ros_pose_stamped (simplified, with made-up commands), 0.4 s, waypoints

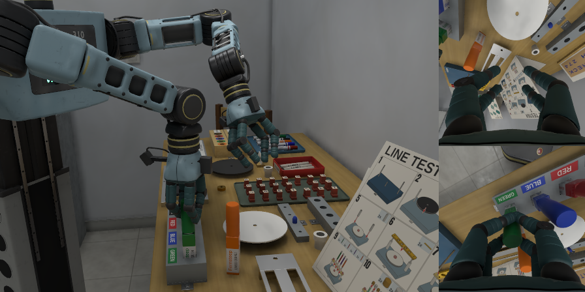R 464 -46 135, 0 0 -100, -22 98 0, 0, tips 19 0 126, 19 7 132, -19 2 128, -19 -7 131. L 545 124 216, 46 -21 -86, 42 91 0, 36, tips 19 26 131, 19 -26 131, -19 -26 131, -19 26 131. Base. Camera 865 -627 487, -47 84 -29, 88 48 -2
right_pose: {position: {x: 0.4639, y: -0.0462, z: 0.1355}, orientation: {x: -0.109, y: 0.994, z: 0.002, w: 0.000}}
right_gripper: {position: 0.0000}
right_thumb: {thumb_x: 0.0193, thumb_y: -0.0001, thumb_z: 0.1262}
right_index: {index_x: 0.0186, index_y: 0.0072, index_z: 0.1320}
right_middle: {middle_x: -0.0186, middle_y: 0.0019, middle_z: 0.1280}
right_ring: {ring_x: -0.0186, ring_y: -0.0070, ring_z: 0.1310}
left_pose: {position: {x: 0.5446, y: 0.1238, z: 0.2156}, orientation: {x: 0.209, y: 0.942, z: -0.055, w: 0.256}}
left_gripper: {position: 0.0361}
left_thumb: {thumb_x: 0.0186, thumb_y: 0.0264, thumb_z: 0.1315}
left_index: {index_x: 0.0186, index_y: -0.0258, index_z: 0.1312}
left_middle: {middle_x: -0.0186, middle_y: -0.0258, middle_z: 0.1310}
left_ring: {ring_x: -0.0186, ring_y: 0.0261, ring_z: 0.1313}
base: {forward: 0.0000, left: 0.0000, turn_left: 0.000}

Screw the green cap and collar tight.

right_pose: {position: {x: 0.4638, y: -0.0458, z: 0.1354}, orientation: {x: -0.086, y: 0.996, z: 0.001, w: 0.001}}
right_gripper: {position: 0.0212}
right_thumb: {thumb_x: 0.0183, thumb_y: -0.0181, thumb_z: 0.1312}
right_index: {index_x: 0.0186, index_y: 0.0194, index_z: 0.1314}
right_middle: {middle_x: -0.0186, middle_y: 0.0201, middle_z: 0.1315}
right_ring: {ring_x: -0.0186, ring_y: -0.0180, ring_z: 0.1310}
left_pose: {position: {x: 0.5443, y: 0.1249, z: 0.2160}, orientation: {x: 0.209, y: 0.942, z: -0.055, w: 0.256}}
left_gripper: {position: 0.0359}
left_thumb: {thumb_x: 0.0186, thumb_y: 0.0265, thumb_z: 0.1314}
left_index: {index_x: 0.0186, index_y: -0.0259, index_z: 0.1311}
left_middle: {middle_x: -0.0186, middle_y: -0.0256, middle_z: 0.1308}
left_ring: {ring_x: -0.0186, ring_y: 0.0264, ring_z: 0.1312}
base: {forward: 0.0000, left: 0.0001, turn_left: 0.000}
